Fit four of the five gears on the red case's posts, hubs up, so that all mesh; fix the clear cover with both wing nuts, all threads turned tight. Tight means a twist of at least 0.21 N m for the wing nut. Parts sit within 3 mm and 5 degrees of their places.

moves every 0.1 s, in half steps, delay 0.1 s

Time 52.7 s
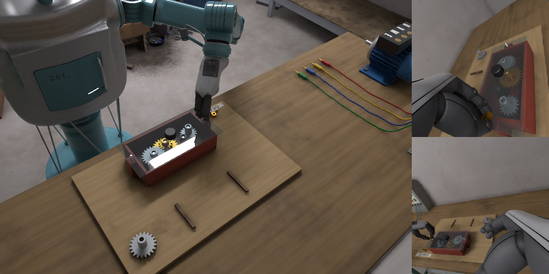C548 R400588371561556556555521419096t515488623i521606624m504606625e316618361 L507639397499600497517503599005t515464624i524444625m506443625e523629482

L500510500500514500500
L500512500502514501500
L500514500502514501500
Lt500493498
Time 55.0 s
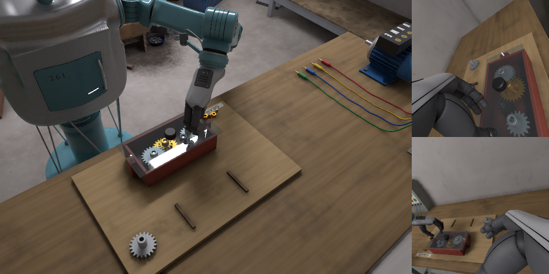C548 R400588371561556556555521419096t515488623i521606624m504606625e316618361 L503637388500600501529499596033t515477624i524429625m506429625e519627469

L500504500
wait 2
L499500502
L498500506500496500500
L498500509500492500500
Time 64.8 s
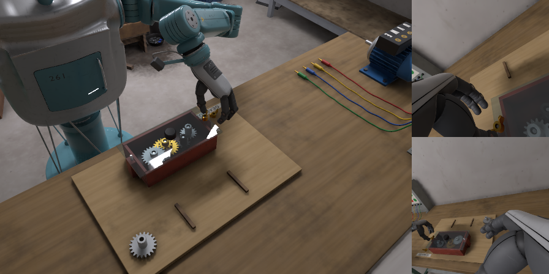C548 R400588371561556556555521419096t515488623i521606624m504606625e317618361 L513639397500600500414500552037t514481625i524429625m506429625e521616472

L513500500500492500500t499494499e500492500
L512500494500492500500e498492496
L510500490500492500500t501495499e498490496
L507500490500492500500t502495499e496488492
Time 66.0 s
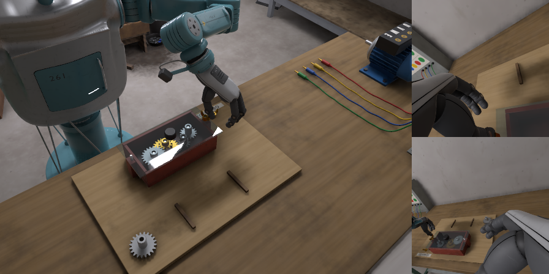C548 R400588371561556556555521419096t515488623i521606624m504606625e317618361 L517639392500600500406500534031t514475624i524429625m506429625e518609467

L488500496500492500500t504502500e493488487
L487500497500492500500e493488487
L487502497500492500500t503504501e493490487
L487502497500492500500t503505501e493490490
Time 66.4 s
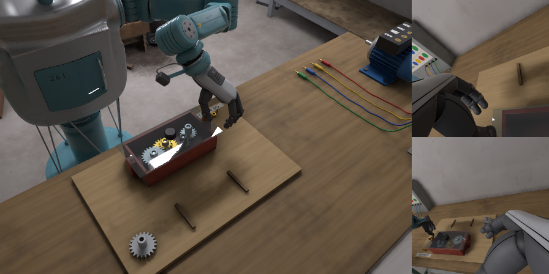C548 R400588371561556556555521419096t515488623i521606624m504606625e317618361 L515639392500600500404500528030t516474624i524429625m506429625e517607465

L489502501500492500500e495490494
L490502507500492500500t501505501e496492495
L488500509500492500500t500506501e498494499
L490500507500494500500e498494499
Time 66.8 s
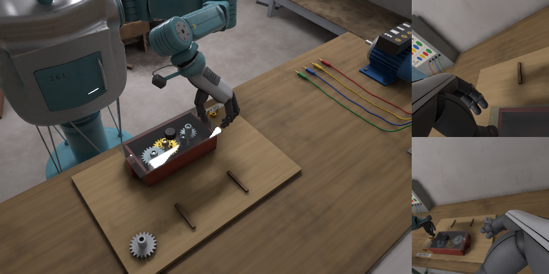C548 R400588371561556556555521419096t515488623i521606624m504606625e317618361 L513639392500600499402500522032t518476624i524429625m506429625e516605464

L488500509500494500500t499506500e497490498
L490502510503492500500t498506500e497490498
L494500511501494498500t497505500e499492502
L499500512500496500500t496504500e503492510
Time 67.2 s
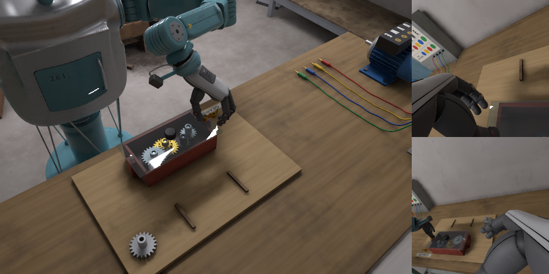C548 R400588371561556556555521419096t515488623i521606624m504606625e317618361 L511639394500600500401500517035t518479624i524429625m506429625e516603464

L502500514499494502500t496502500e503492510
L500500513500494500500t496501500e502496507
L500500513500496500500t496500500e502496507
L500500513500496500500t496500500e503492510
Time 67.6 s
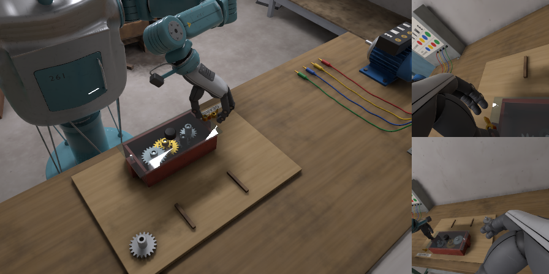C548 R400588371561556556555521419096t515488623i521606624m504606625e316618361 L511639396500600500401500513037t517481624i524429625m506429625e516602465

L504500511t496499500e503492510
L508500509t496498500e503494510
L511500509e503494510
L511500509t496497500e501490508
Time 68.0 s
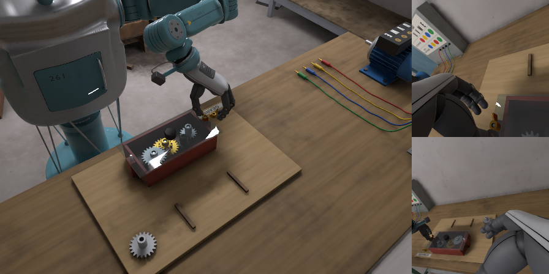C548 R400588371561556556555521419096t515488623i521606624m504606625e316618361 L512639398500600500401500512037t515481625i524429625m506429625e517601468

L511500509t497496499e501488511
L512500507t497495499e501492508
L512500504500500500500t498495499e501492508
L511500499t499495499e499490504
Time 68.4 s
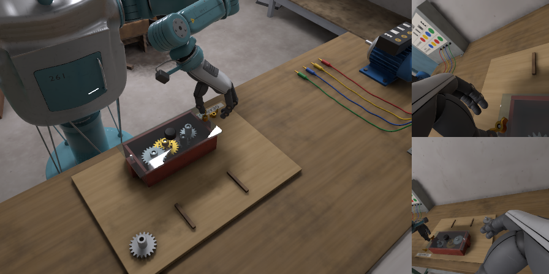C548 R400588371561556556555521419096t515488623i521606624m504606625e316618361 L514639400500600500401500512036t512480624i524429625m506429625e517599470

L512500494t501495499
L512500494t502495500
L512500497t502495500e499492504
L511500496t503495500e498488503
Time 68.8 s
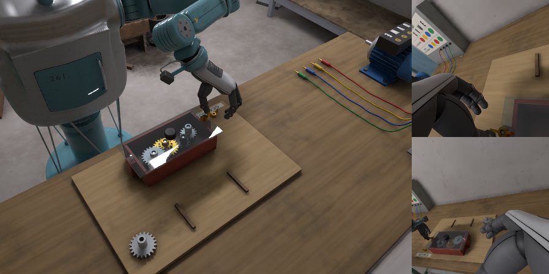C548 R400588371561556556555521419096t515488623i521606624m504606625e317618361 L516639399500600500401500512035t512479624i524429625m506429625e517597470

L509500492
L505500486t504496499
L503500487
L501500488t504499500
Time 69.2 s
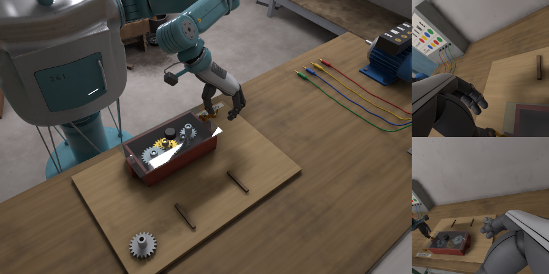C548 R400588371561556556555521419096t515488623i521606624m504606625e317618361 L518639397500600500401500512031t513475624i524429625m506429625e516597469

L504500488
L501500488t504501500
L496500489
L493500490t503501500
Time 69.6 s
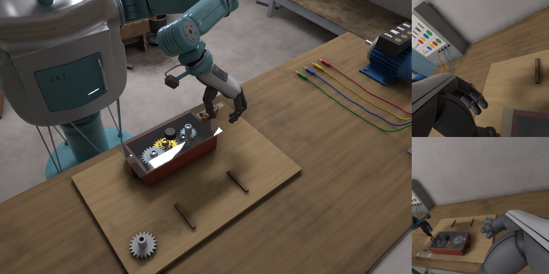C548 R400588371561556556555521419096t515488623i521606624m504606625e317618361 L518639395500600500401500512031t515475624i524429625m506429625e516597467

L493500490t503502501
L492500491
L490502490t503503501
L489502491
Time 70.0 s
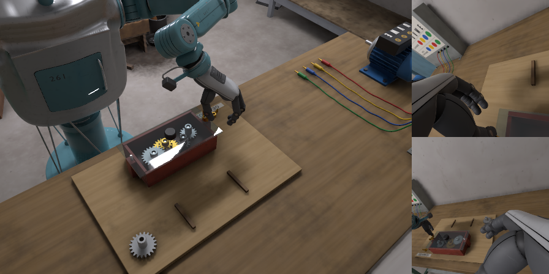C548 R400588371561556556555521419096t515488623i521606624m504606625e317618361 L517639393500600500401500512031t515475624i524429625m506429625e515597465

L488502496t502504500
L487502500t502505500e494486498
L486502502t501505501
L486500502t500506501
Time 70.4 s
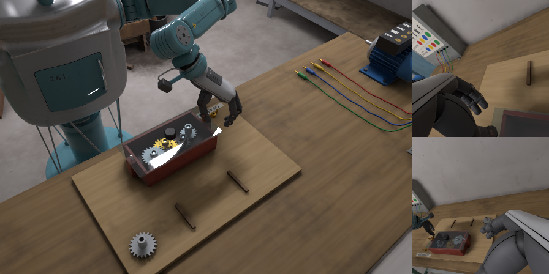C548 R400588371561556556555521419096t515488623i521606624m504606625e317618361 L514639393500600500401500512032t517476624i524429625m506429625e514595465

L486502502e497494498
L489502504t499506500e497492500
L491500508e499494502
L494500511t498505500e501494506
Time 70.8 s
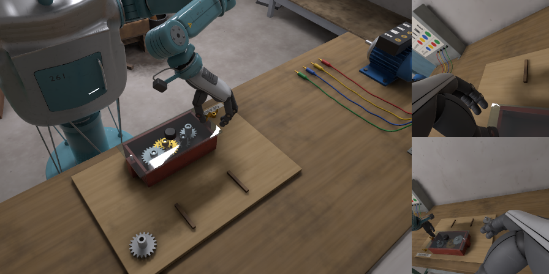C548 R400588371561556556555521419096t515488623i521606624m504606625e317618361 L512639393500600500401500512034t517478624i524429625m506429625e513593465

L494500511
L493500512t497503501
L493500512t497502501e502494507
L499500512t497500500e500488513
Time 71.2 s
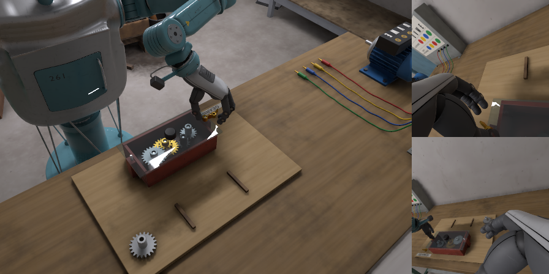C548 R400588371561556556555521419096t515488623i521606624m504606625e316618361 L510639396500600500401500512037t517480625i524429625m506429625e513592466

L504500511t496500500e500488510
L506500512t496499500e501492511
L506500512t496499500
L506502512t495498499
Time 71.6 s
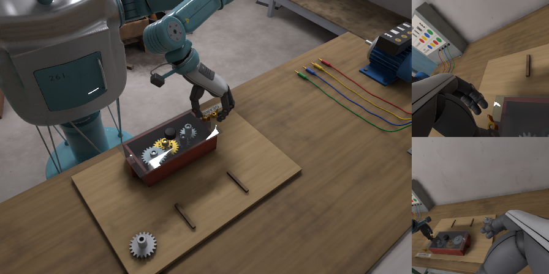C548 R400588371561556556555521419096t515488623i521606624m504606625e317618361 L511639397500600500401500512036t517480625i524429625m506429625e514591469

L509500512
L511500511t495497499
L500500500t494496499
L496500499t494494499
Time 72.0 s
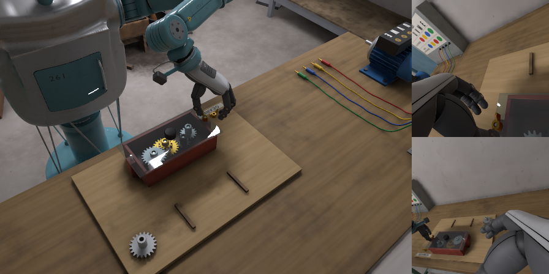C548 R400588371561556556555521419096t515488623i521606624m504606625e317618361 L512639399500600500401500512038t517482625i524429625m506429625e514591470

Lt495494499
Lt497495499
Lt497495499
Lt498495499
L503498502t498495499
L506498505t498494499
L511498506
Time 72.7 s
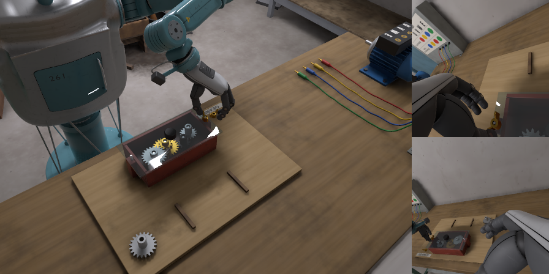C548 R400588371561556556555521419096t515488623i521606624m504606625e317618361 L511640399500600500401500512035t514479624i524429625m506429625e514591470

L515498507t498494499
L518496506
L518496506t497492499
L519496505
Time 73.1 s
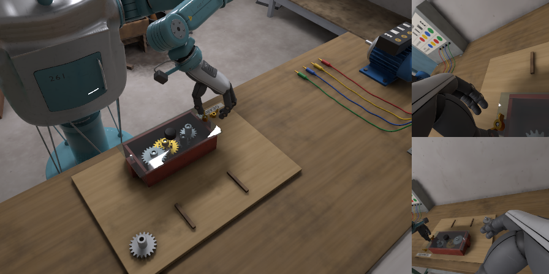C548 R400588371561556556555521419096t515488623i521606624m504606625e317618361 L513639400500600500401500512038t516482625i524429625m506429625e515591471

L519498505t496488498
L502500501500500500500t496486497
Lt496484497
Lt496484497
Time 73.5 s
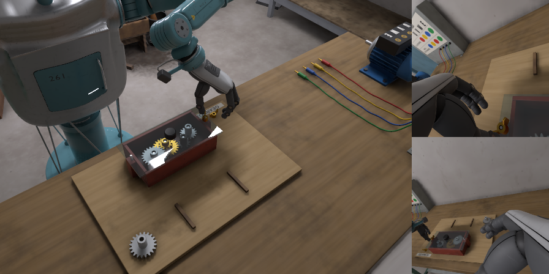C548 R400588371561556556555521419096t515488623i521606624m504606625e317618361 L513639400499600500401499512037t515481625i524429625m506429625e515591471

hold
Lt497486497
Lt497486497
Lt497486497
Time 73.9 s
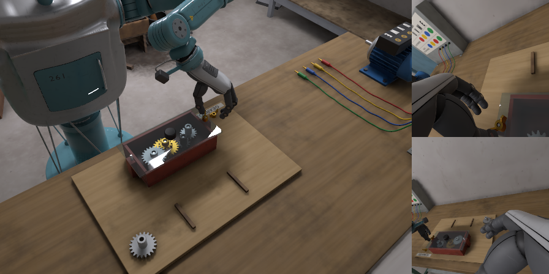C548 R400588371561556556555521419096t515488623i521606624m504606625e317618361 L513639400499600500401499512036t515479624i524429625m506429625e515592471

Lt497486497
Lt497486497
Lt497486497
Lt497485497
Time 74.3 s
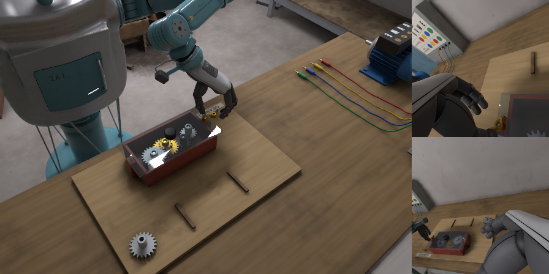C548 R400588371561556556555521419096t515488623i521606624m504606625e317618361 L512639400499600500401499512035t515479624i524429625m506429625e515592471

hold
hold
L509498502t498486497
hold
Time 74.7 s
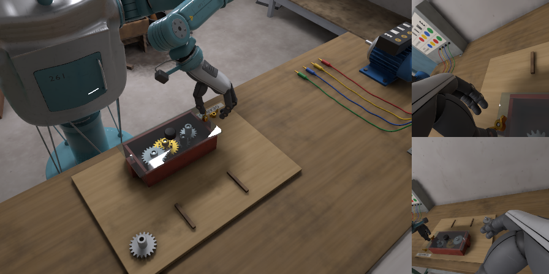C548 R400588371561556556555521419096t515488623i521606624m504606625e317618361 L512639400499600500401499512034t514478624i524429625m506429625e515592471

L507498500500504500500
L504498501500510500500
L503498500498518499500
L498498499498526499500
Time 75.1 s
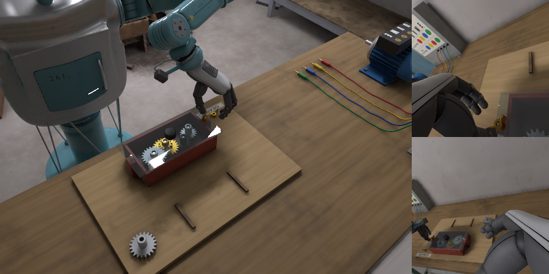C548 R400588371561556556555521419096t515488623i521606624m504606625e317618361 L512639399499600500402499520032t515476624i524429625m506429625e516592472

L497498498501530498500
L497498498501532498500t498490497
L495498496500532500500t498492498
L495498496498532499500t499494498
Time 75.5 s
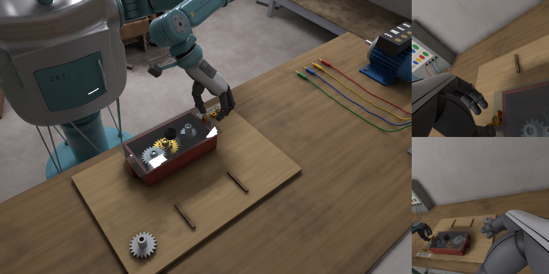C548 R400588371561556556555521419096t515488623i521606624m504606625e317618361 L510640399500600501408500539028t514472623i524429625m506429625e518593476

L495498496498528499500t499497499e504498518
L497498498500520500500t499499499
L497498498500512500500t500501500
Lt500502500
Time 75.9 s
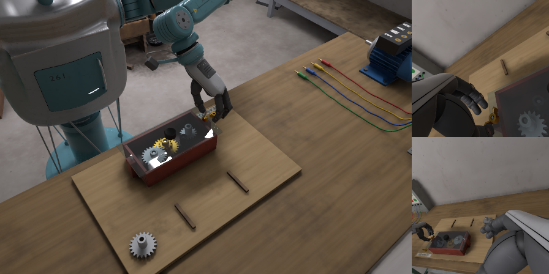C548 R400588371561556556555521419096t515488623i521606624m504606625e317618361 L509639398500600500416500554026t513470623i524429625m506429625e518593479

Lt501504501
Lt501506502
Lt501503502i500501500m500501500
L500502500t501497501i500505500m500505500
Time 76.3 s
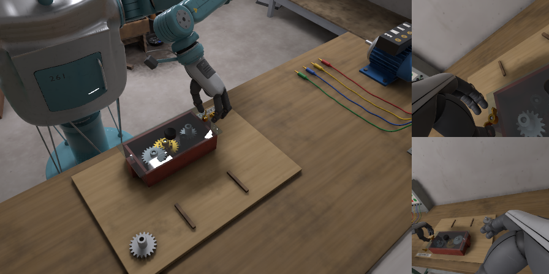C548 R400588371561556556555521419096t515488623i521606624m504606625e317618361 L509639398501600500417500555032t514476624i524429625m506429625e518593479

L498506499t501495500
L497508498t501494500i500505500m500505500
L497506498499502502500t500495500i500505500m500505500
Lt500496500i500505500m500505500
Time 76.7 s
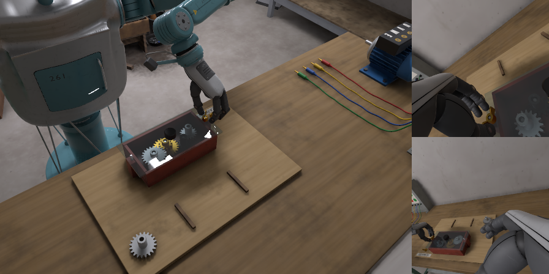C548 R400588371561556556555521419096t515488623i521606624m504606625e317618361 L509641398500600500417500556019t515469625i524436625m506435626e519594479

L499502502t500495500i500505500m500505500
Lt500495500i500505500m500505500
Lt500495500i500505500m500505500
L501500498500510500500t500500499i500501500m500506500
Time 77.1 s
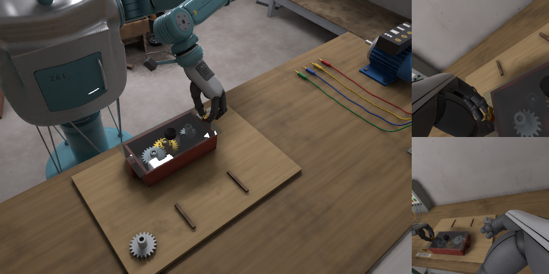C548 R400588371561556556555521419096t515488623i521606624m504606625e317618361 L508641398500600499417500556009t515465625i524441626m506442626e519594479

L501502498500524500500m500506499
L501502498500532500500t500500499m500506499
L501500498501536498500t500493499i499505499m500502499
L501500498501536498500t501484495i499509497m500503497
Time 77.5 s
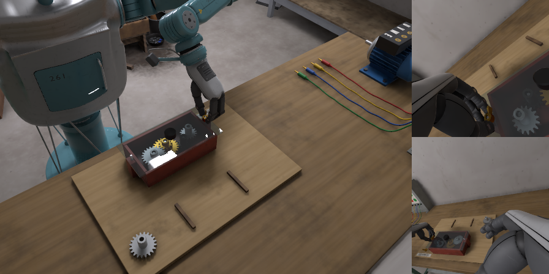C548 R400588371561556556555521419096t515488623i521606624m504606625e317618361 L509641398500600500431500572007t516467625i524441626m506448625e520596483

L501500498500534500500t501481494i498510497m500504497
L501500498499534502500t500479492i498511496m500504497
L501500498500536500500t498478491i498512495m500504498
L501500496500536500500t497477491i498514495
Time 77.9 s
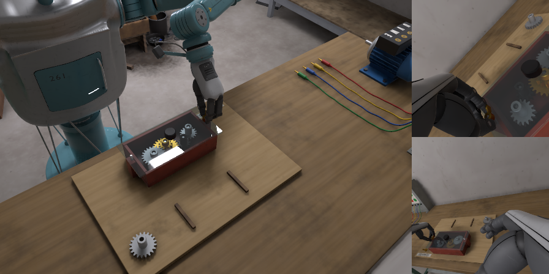C548 R400588371561556556555521419096t515488623i521606624m504606625e317618361 L509641398500600500451500587003t520465624i523440626m506453621e522599488

L501500496500536500500e503506515
L501500496500538500500t494478491i499514495
L498502496500538500500
L498502496500536503500t496476491i499515495
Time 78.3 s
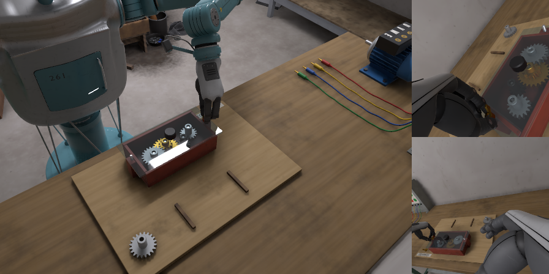C548 R400588371561556556555521419096t515488623i521606624m504606625e316618361 L509641397501600500475500597003t523465624i523440626m506454620e523601491

L496502495502538501500
L495502496500540500500
L494502495500538500500
L494502495502528501500
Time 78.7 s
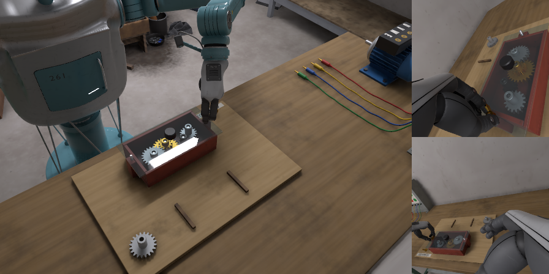C548 R400588371561556556555521419096t515488623i521606624m504606625e316618361 L510641397501600499503501600002t527464624i523440626m506454620e523604491

L492502497m499501500
hold
hold
L491500498t494478492
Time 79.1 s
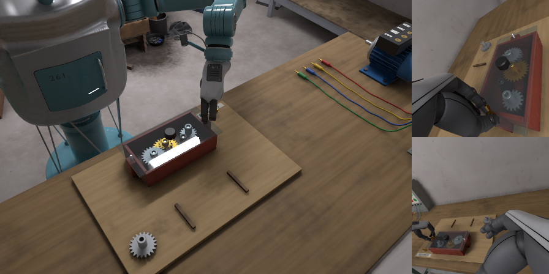C548 R400588371561556556555521419096t515488623i521606624m504606625e316618361 L510641397501600500505500600002t528464624i523440626m505455621e523604491

Lt493488496i500507497m501492503
L491498498t492504500i501496499m501481505
L491494498t491513500i501490499m501480503
L493482500t490514500i501490499m501483502
L494466501t488513500i501490500
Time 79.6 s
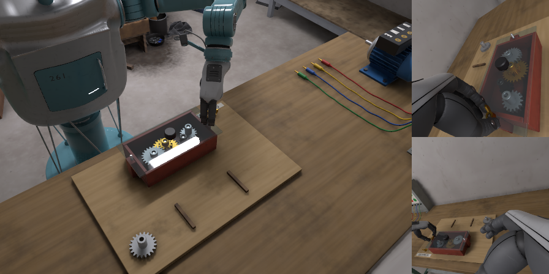C548 R400588371561556556555521419096t515488623i521606624m504606625e316618361 L509639397500600500506500600027t522474624i523431625m506434625e523604491

L500460510499490502500t488507499i501495500e497480508
L504466521502478501500t496501500i500500501e497476520
L506478528500470500500t500498500i500502500
L507494530500466500500t503497501
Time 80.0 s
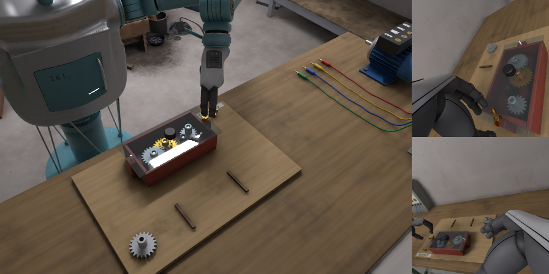C548 R400588371561556556555521419096t515488623i521606624m504606625e317618361 L510632400500600500493500600035t513479624i524428626m507430625e523600494

L507504530500466500500
L508506529500466500500
L508508529500466500500t500499500
L507510530502466501500
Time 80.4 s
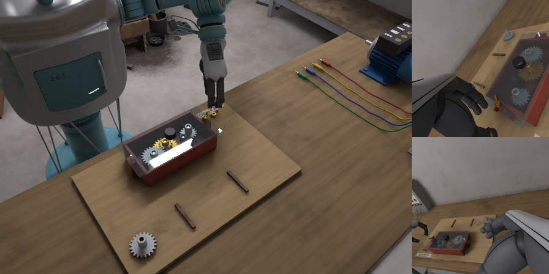C548 R400588371561556556555521419096t515488623i521606624m504606625e317618361 L511633407500600499467500595033t515477625i524429625m507430625e523600499

L505516529502466501500
L505522526500466500500
L506532522500468500500
L505540519500472500500e500504507
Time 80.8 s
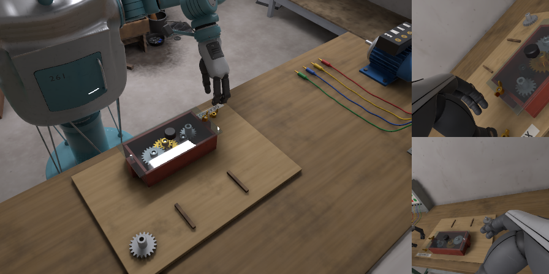C548 R400588371561556556555521419096t515488623i521606624m504606625e317618361 L512638413499600500445500583032t515477625i524429625m507430625e523601502

L501536511500480500500
L499526504500490500500
hold
hold
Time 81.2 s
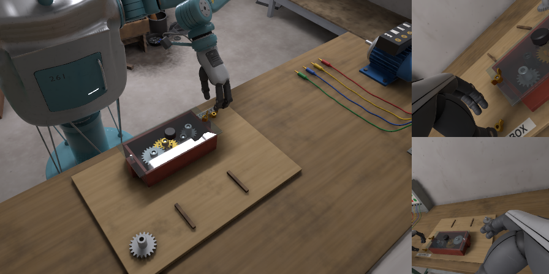C548 R400588371561556556555521419096t515488623i521606624m504606625e317618361 L513644414499600500437500578032t515477625i524429625m507430625e523602503

L500500500
hold
L501502498t500497500i500502500m500503500
L504512501500498500500t500494500i500504500m500505500
L506526502501496498500i500504500m500505500
L504538501t500495500i500504500m500505500
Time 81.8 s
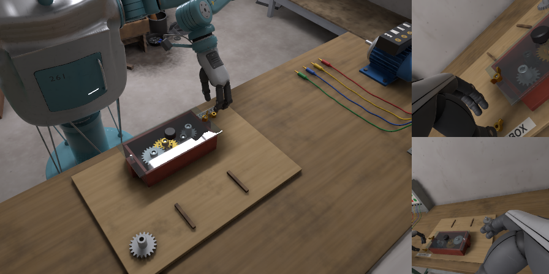C548 R400588371561556556555521419096t515488623i521606624m504606625e317618361 L513646415500600500436500577025t515473625i524432625m507433625e523603503

L503544500500498500500t500495500i500504500m500505500
L502538501500498500500t500495500i500504500m500505500
L502526501t500495500i500504500m500506500
L500514500t500495500i500504500m500506500
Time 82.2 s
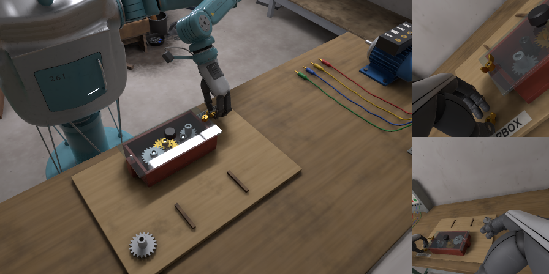C548 R400588371561556556555521419096t515488623i521606624m504606625e317618361 L514654415500600500435500576014t515467625i524437625m507439626e524606502

Lt500495500i500504500m500506500
Lt500500499i500505500m500501499
Lt500500499i500505500
Lt500495499i499500500m500503499
